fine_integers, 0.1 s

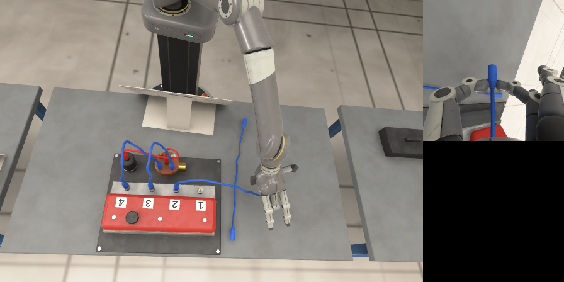R 696 508 128, 34 26 -91, 84 36 41, 11, tips 0 -20 157, 30 99 175, 0 14 160, -30 95 176. Base. Camera 955 244 1055, -43 2 -90, -18 98 11
69646,50751,12778,15813,24670,6137,1077,0,-2031,15746,3034,9920,17458,0,1375,15994,-3034,9523,17550,0,0,0

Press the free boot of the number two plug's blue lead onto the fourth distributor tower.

66959,48708,17556,14159,24816,5512,37,0,-255,14713,3034,9662,17540,0,-1490,14038,-3034,9438,17649,2,1,0
